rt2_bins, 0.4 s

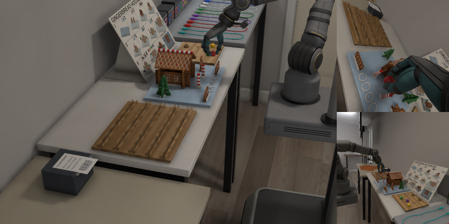R 400 -1 997, -1 0 -100, 89 46 -1, 16, tips 13 25 105, 18 53 106, 3 54 105. Base. Camera 104 1679 1734, 24 -83 -51, -96 -26 -2

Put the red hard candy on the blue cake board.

0 129 151 92 127 129 134 250 128 128 128 128 128 128 128 128 128 128 128 128
